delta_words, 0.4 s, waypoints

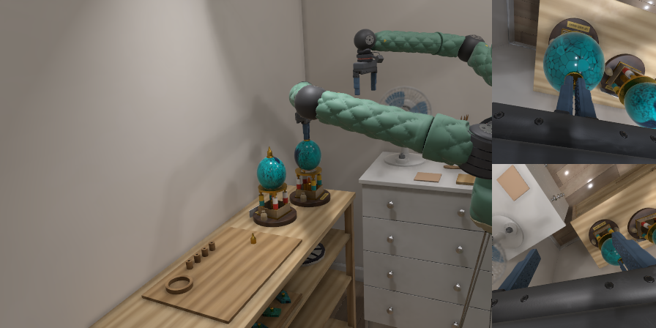R 486 316 1915, 0 100 0, -74 0 -67, 110. L 231 514 1980, 0 100 0, -48 0 -88, 5. Base. Camera 1644, -3 30 95, 100 9 0

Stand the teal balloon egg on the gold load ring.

R right 0 L down 12 close 5 B500500500
